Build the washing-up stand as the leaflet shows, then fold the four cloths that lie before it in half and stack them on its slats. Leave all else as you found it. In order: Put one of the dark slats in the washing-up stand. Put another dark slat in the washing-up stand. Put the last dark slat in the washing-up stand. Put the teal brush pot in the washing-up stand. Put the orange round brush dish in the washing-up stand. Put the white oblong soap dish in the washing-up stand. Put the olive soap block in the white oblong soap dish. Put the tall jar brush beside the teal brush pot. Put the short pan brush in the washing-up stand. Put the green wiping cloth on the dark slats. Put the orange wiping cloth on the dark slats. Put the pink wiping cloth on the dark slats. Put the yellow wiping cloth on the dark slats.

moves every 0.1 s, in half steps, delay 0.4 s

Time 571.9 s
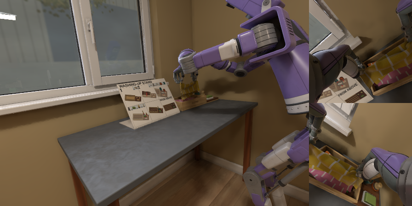C512 R584525576497600504438495579000t516535624i521546624m505546624r487547621e669511546 L549525549497600505562505422000t516465623i522452625m504457623r487453621e550493455

hold
hold
hold
R500502500 L500502500
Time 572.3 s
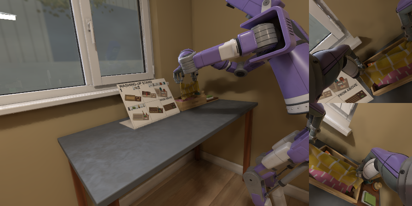C512 R585525577497600504438495579000t516535624i521546624m505546624r487547621e669511546 L550525550497600505561505421000t516465623i522452625m504457623r487453621e550493455

R500504500 L500504500
R500508500 L500508503
R500510500 L500510503
R499516502 L500514503499500502500
R497518503 L500518503
R499518504 L499520504
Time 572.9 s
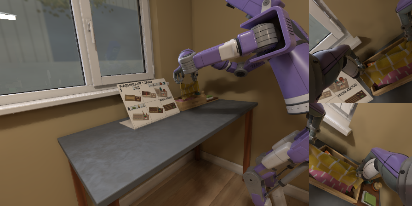C512 R585526577497600504438495579000t516535624i521546624m505546624r487547621e669511546 L550526550497600505561505421000t516465623i522452625m504457623r487453621e550494455

R500518503 L499520504
R502518504 L500518506
R502518507e509502502 L502518507
R504518508501502498500 L505518507
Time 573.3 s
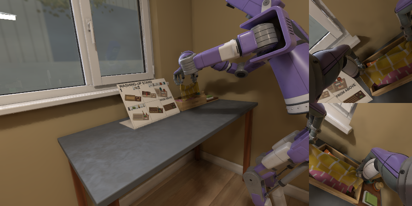C512 R584529577497600504438495579000t516535624i521546624m505546624r487547621e669512546 L550529550497600504561505421000t516465623i522452625m504457623r487453621e551495456

R505516507 L506516508
R506518505500500500500 L506516505
R509516505 L507516504
R510516503 L509516502e502502501
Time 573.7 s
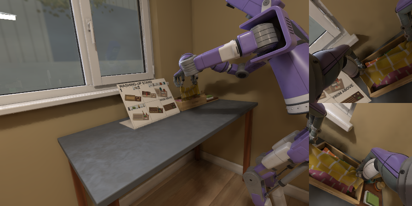C512 R585533579497600504439495579000t516535624i521546624m505546624r487547621e671513545 L550533552497600504561505421000t516465623i522452625m504457623r487453621e552497456

R510516501 L510516501
R508514499 L508514499
R506510500 L508512499
R504508501 L504508501
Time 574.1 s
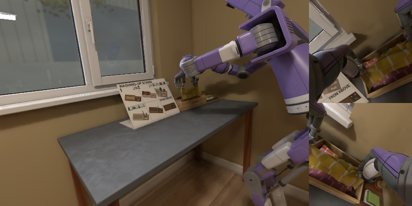C512 R586536580497600504439495579000t516535624i521546624m505546624r487547621e672515545 L552537553496600504561505421000t516465623i522452625m504457623r487453621e553499457

R503506500 L503504500
L500502500
hold
L500500500
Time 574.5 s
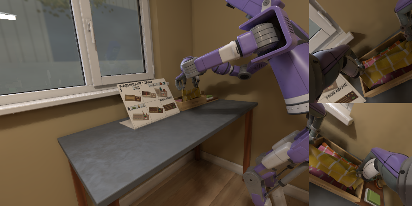C512 R588539580497600504439495579000t516535624i521546624m505546624r487547621e675516545 L553539553496600504561505421000t516465623i522452625m504457623r487453621e553500457

hold
hold
hold
hold
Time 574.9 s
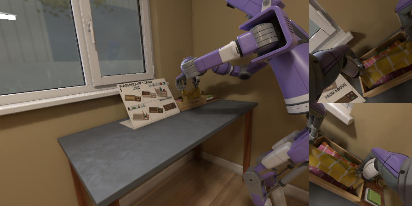C512 R588540580497600504439495579000t516535624i521546624m505546624r487547621e675517545 L553540553496600504561505421000t516465623i522452625m504457623r487453621e553500457

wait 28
R500502500 L500502500
R500504500 L502504501
R500508503 L502510504
R503512505502500501500 L502514504
R502518507 L502516507502500501500
R501520508500500503500 L501518508
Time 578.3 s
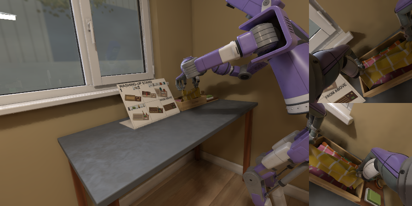C512 R588540580497600504439495579000t516535624i521546624m505546624r487547621e675517545 L554540553496600504561505421000t516465623i522452625m504457623r487453621e553500457

R498520512502500504500 L498520512503500503500
R497518513503500503500 L494518513
R491516514503500503500 L491514514504500501500
R488512514505500504500 L488512514506498502500
